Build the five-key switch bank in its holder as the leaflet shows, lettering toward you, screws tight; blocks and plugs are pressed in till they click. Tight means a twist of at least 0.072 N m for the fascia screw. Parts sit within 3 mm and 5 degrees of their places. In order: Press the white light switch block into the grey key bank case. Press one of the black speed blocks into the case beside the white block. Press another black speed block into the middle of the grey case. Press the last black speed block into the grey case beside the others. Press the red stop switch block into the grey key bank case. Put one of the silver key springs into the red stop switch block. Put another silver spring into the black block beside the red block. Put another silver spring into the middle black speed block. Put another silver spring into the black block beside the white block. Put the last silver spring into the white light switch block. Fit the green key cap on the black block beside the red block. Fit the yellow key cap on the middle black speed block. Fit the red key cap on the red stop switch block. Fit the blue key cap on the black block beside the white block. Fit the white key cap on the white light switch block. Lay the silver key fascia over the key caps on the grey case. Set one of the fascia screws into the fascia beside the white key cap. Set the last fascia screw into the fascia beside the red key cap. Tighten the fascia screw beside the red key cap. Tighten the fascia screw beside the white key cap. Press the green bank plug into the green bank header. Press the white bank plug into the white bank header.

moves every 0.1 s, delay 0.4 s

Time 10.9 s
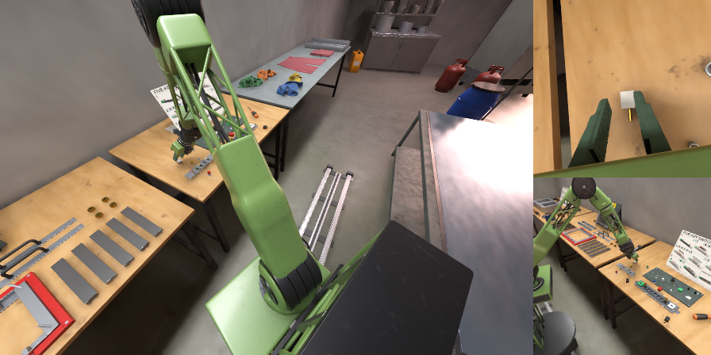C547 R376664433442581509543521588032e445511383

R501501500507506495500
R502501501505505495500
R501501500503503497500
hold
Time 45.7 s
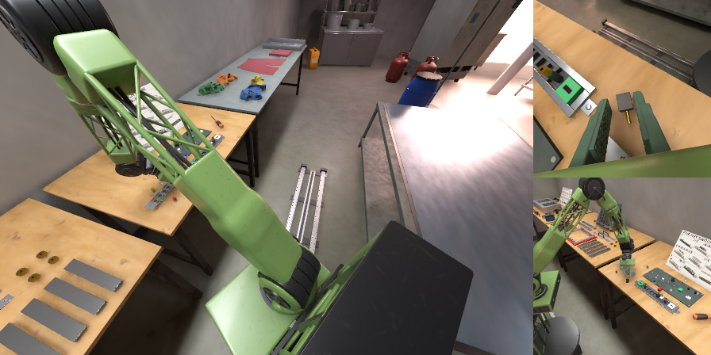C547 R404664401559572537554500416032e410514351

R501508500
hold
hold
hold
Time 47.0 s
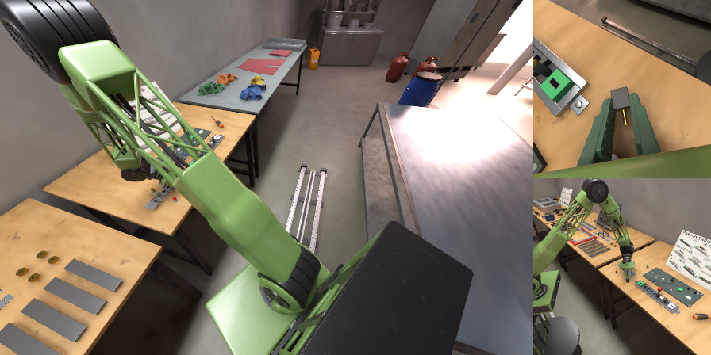C547 R404671402558572538555500416021e406519353

hold
R500498501499499499500
R500495502498497499500
R500491506494492497500
R501488511489484495500
R502487516484477492500
R502487519481473490500
R501489521480470488500
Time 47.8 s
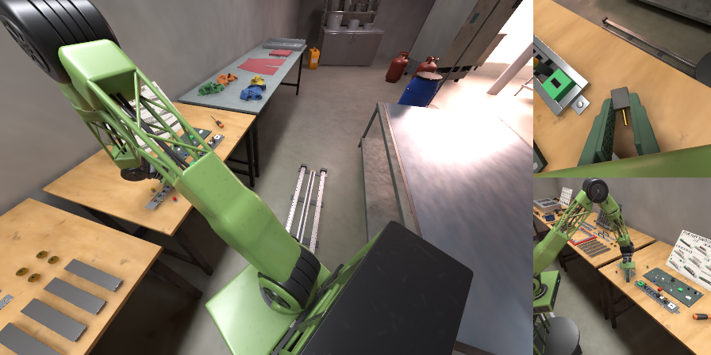C547 R404670402558572538556498417021e407519353

R502490521481469487500
R503491521481468487500
R502491521481468487500
R502492521482468486500
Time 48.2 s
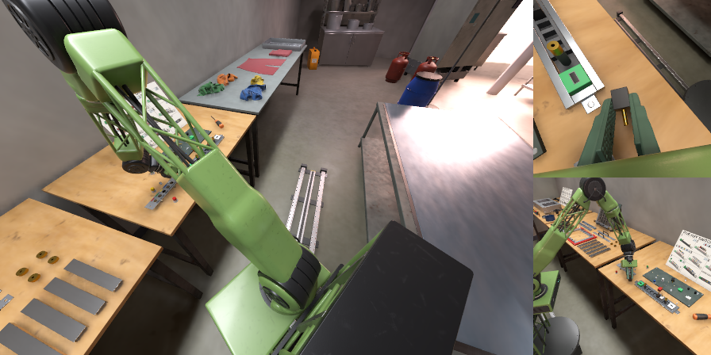C547 R405665408554574539577475441021e413514354

R502492521483468486500
R502492521483468486500
R503492521483468486500
R502493521484467485500
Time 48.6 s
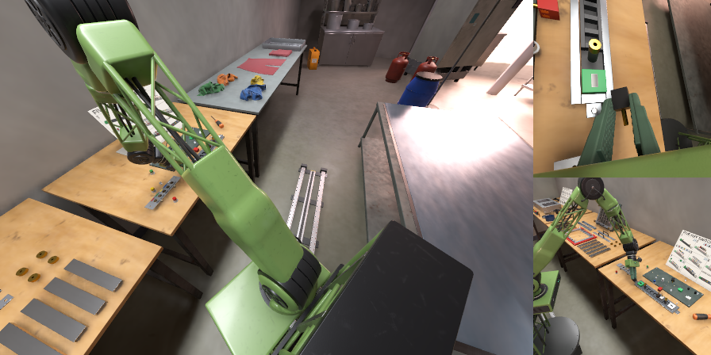C547 R405661417550576542585449491021e418511357

R502493521484467485500
R502494521485467485500
R502495521485467484500
R502498521486467484500
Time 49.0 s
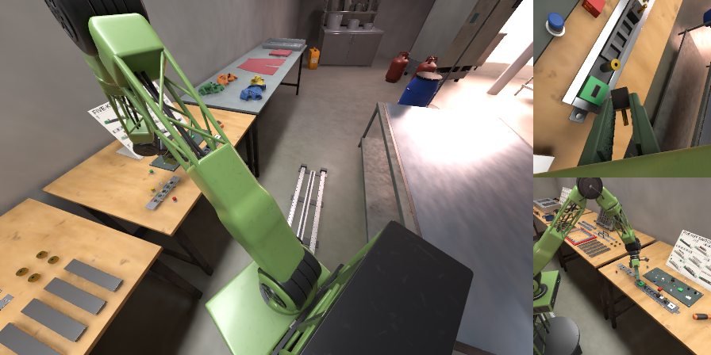C547 R406657426545577544565437543021e424509360

R502500521486467484500
R502503521487467484500
R502506521487467483500
R502508521488467483500
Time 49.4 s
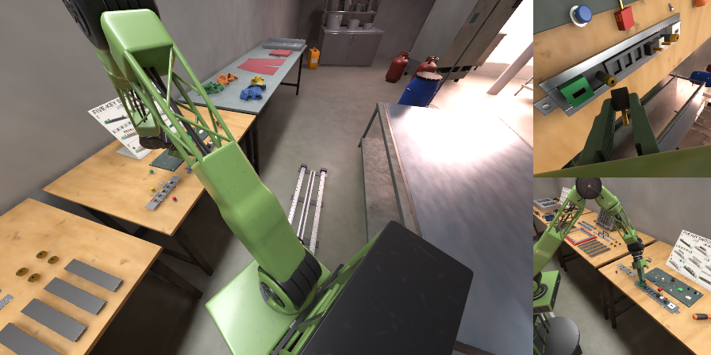C547 R407655435540578547520442579021e428508363

R502508521488467483500
R503508520489467483500
R502509520489467482500
R502509520490469483500
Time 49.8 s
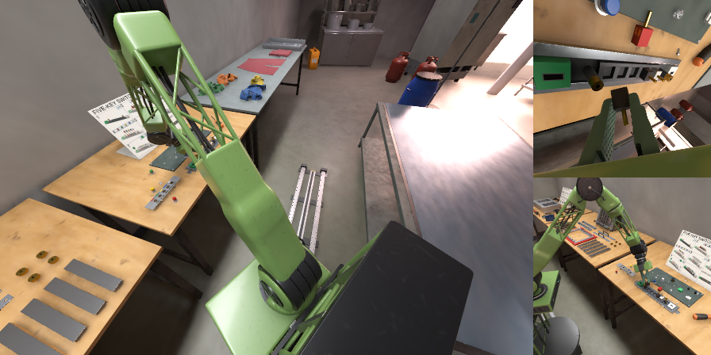C547 R408656444536579550466461586021e431509368

R502510519491471484500
R502509515494476487500
R501507509496484491500
R501504504498492495500
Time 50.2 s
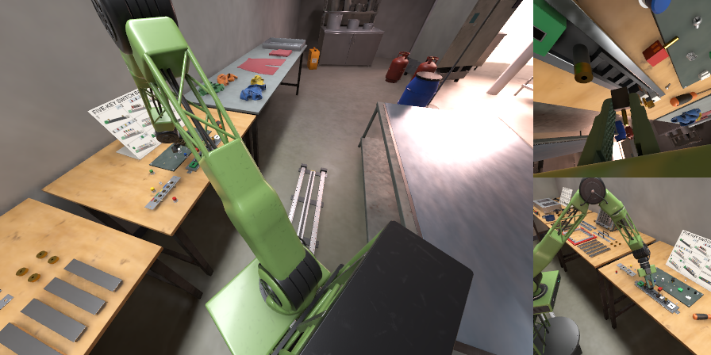C547 R409660453531579552422490562021e432512374

hold
hold
R500500500
hold
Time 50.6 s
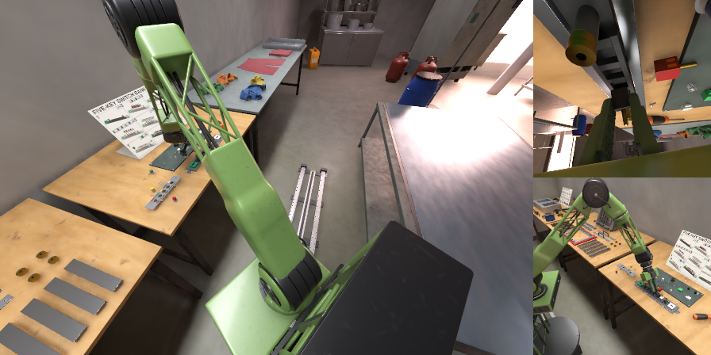C547 R410663459528579554406511532021e433515378

R500501500
R501503500
R501504500
hold
R499501501
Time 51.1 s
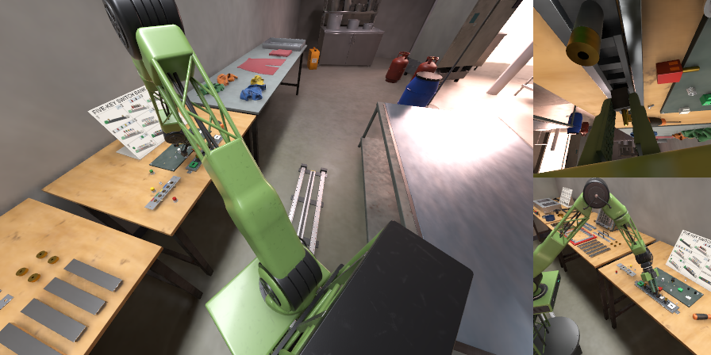C547 R410664460528579555405513530021e432516379

R499501502
R499501502502500501500
R500501501505500502500
R500502500508500503500
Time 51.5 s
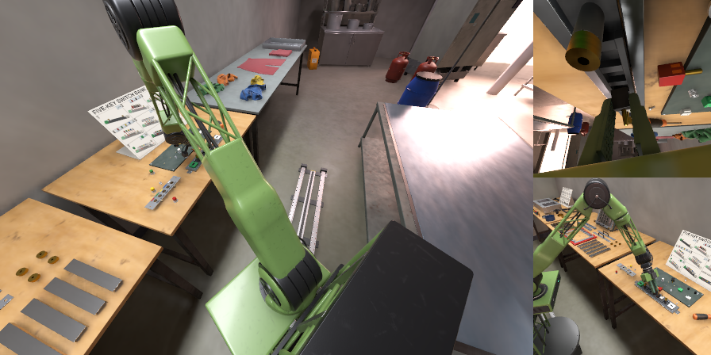C547 R410665460528579555405513530021e432516380

R500502500509499504500
R500503500509499504500
R500504499508500503500
R500505499506500502500
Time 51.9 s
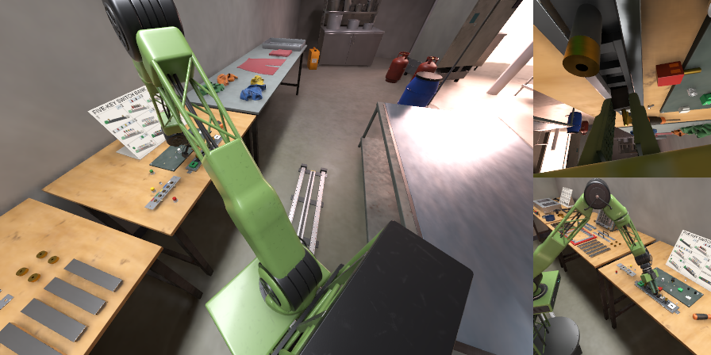C547 R410666460526576560405509531021e431517380

R500504500
R501504500501500501500
R501506501
R501507501
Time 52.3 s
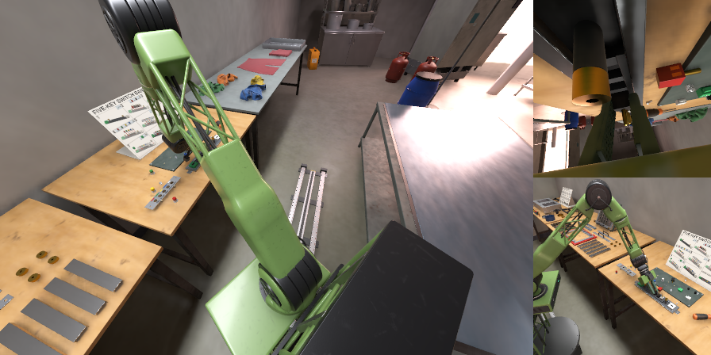C547 R410667460523570567405501531021e430518379

hold
R501504501
R501502500
R500500499
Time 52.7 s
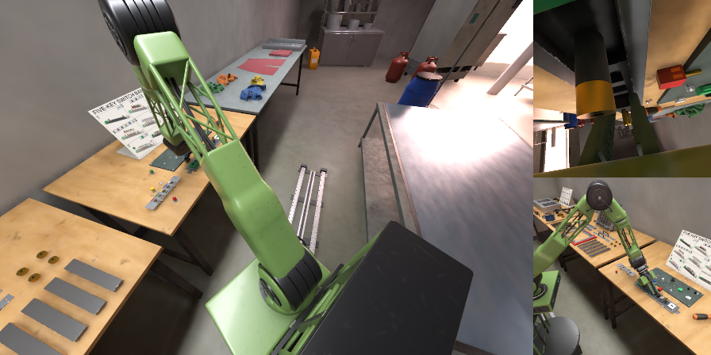C547 R410668460522569569405499530021e429519380

hold
hold
R500500500500500500511
hold
hold
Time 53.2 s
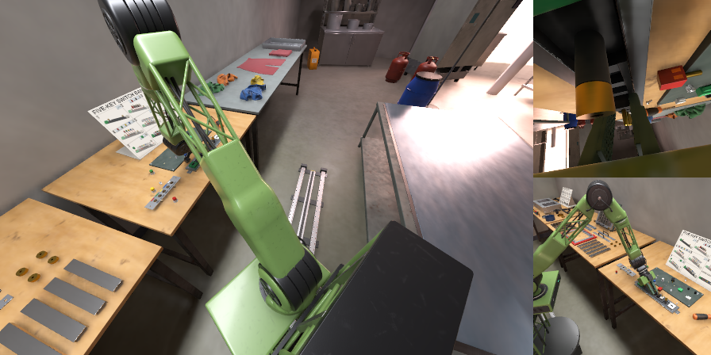C547 R410668460522569569405500530021e429519380

R501501500
hold
R501498500
R500492500
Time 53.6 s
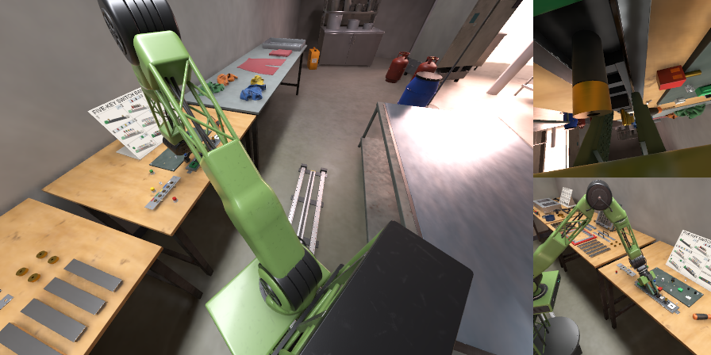C547 R410667460522569569405500530031e429519380

R498484501498502501500
R494477501495504502500
R491480502492507503500
R489487503490508504500
R487494503488509504500
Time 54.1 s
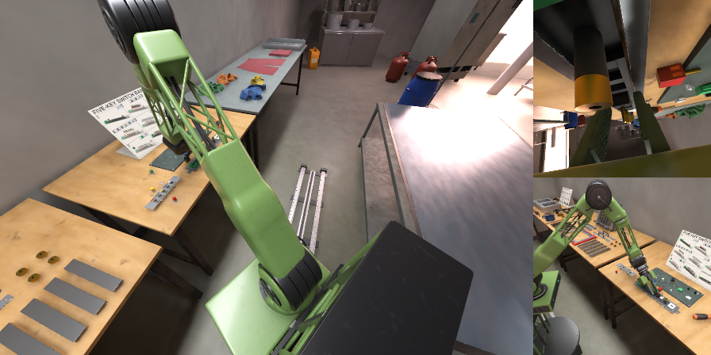C547 R410666460522569569405500530032e430518379

R486497503487510505500
R484501503487510507500
R484504503487510508500
R483503502487511509500
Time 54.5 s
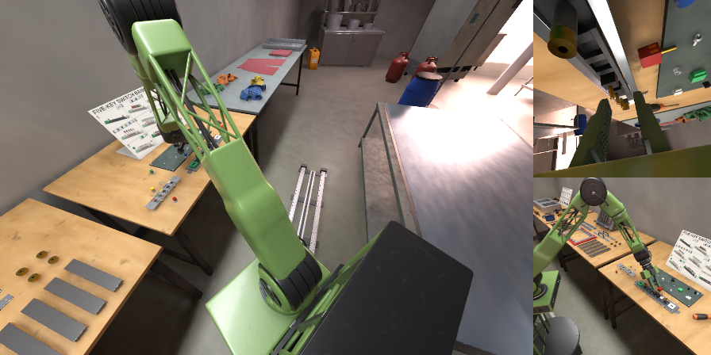C547 R407658461524577559408499539032e433513376

R482503502486512510500
R481504503486512510500
R479505504485514512500
R476504504484515515500
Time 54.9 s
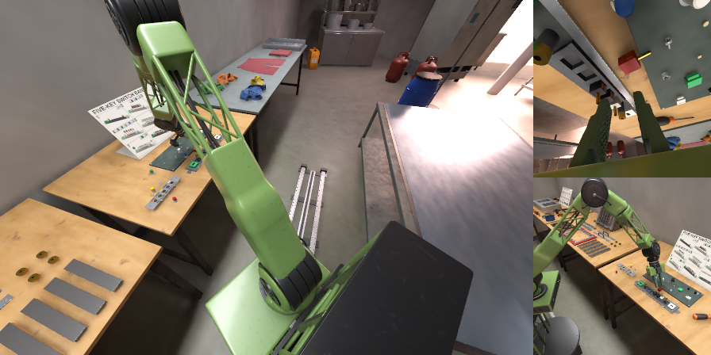C547 R400658462524588540415500552032e434515379

R474503505484516517500
R472504505485517518500
R470505506485518520500
R471503506486518522500
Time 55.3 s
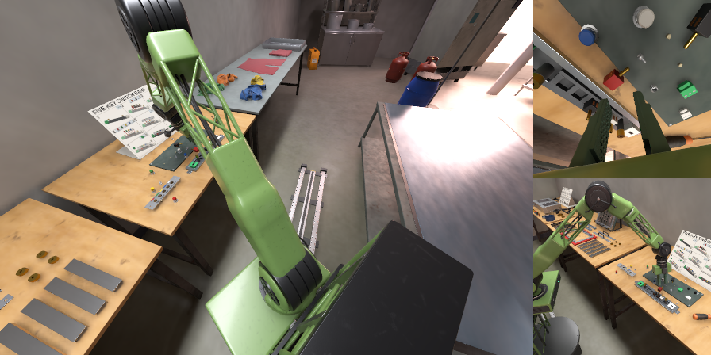C547 R391660463513598514428500569032e435521388

R471503507487518523500
R471502507489517523500
R473503506491516522500
R475503506492516521500
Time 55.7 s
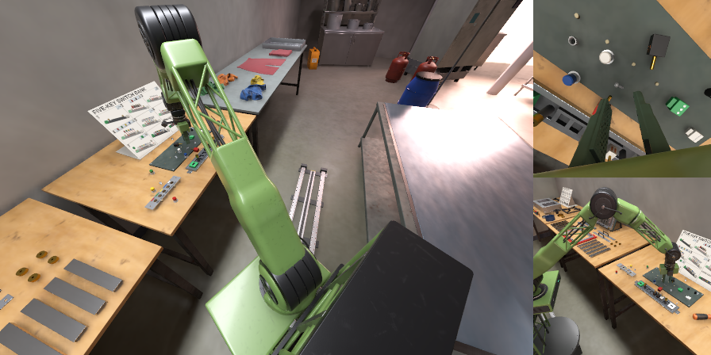C547 R378661466487599492447500585032e438527397

R479501506494514519500
R484501505496510515500
R491501503498507509500
hold
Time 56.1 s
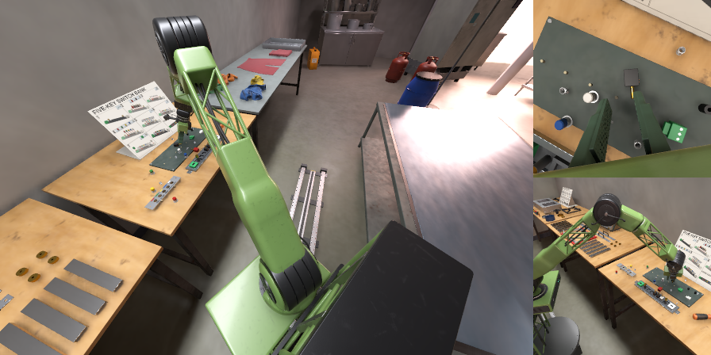C547 R368662468458589485467500594032e441531402

hold
hold
hold
hold
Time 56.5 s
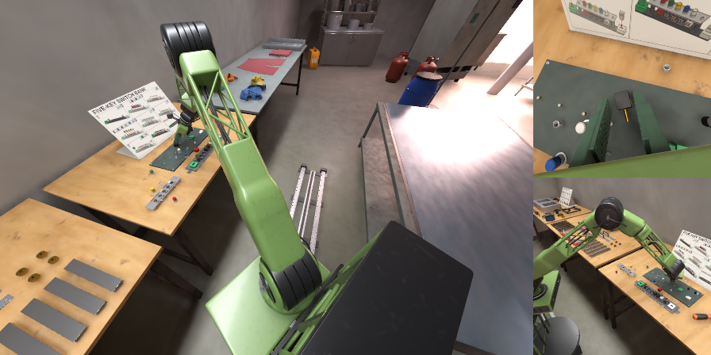C547 R360662470438577488482500598032e443534405

R500504499500499500500
R500509499500498500500
R499514499500498500500
R500516500500498500500
R500512500
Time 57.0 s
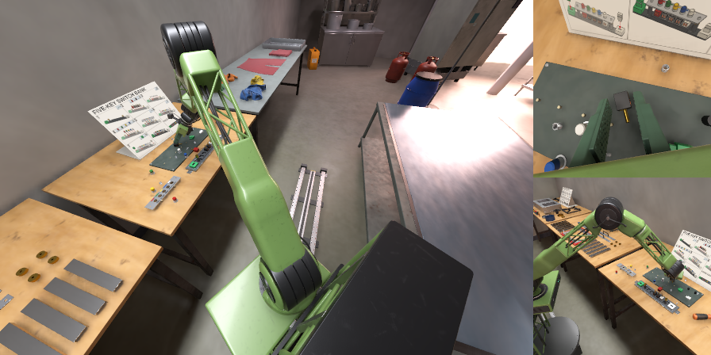C547 R360663470437577489482500598032e443534406

R500508500500499500500
hold
hold
hold
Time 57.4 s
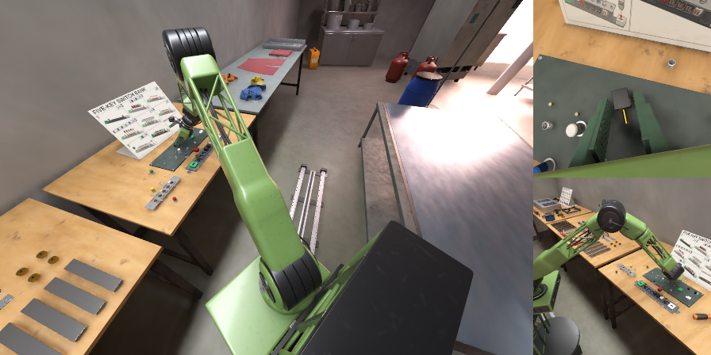C547 R360668470437577487480500598032e442537407

R500501500500500500480
hold
hold
hold
hold
